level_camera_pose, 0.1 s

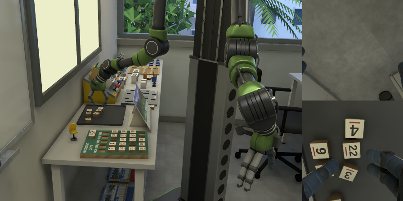R -294 653 1777, 0 100 -1, 100 0 9, 38, tips 0 -28 145, 12 27 147, -12 27 147. L 318 486 777, 0 100 0, 74 0 67, 126, tips 0 75 145, 12 -74 147, -12 -74 147. Base. Camera 720, 1 33 94, 100 -3 0
R427663694500600499600500509038t500500500i500500500m500500500 L580621444500600500574500567126t500500500i500500500m500500500 B500500500

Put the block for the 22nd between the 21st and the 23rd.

R426664695500600500600500507038t500501500m500501500
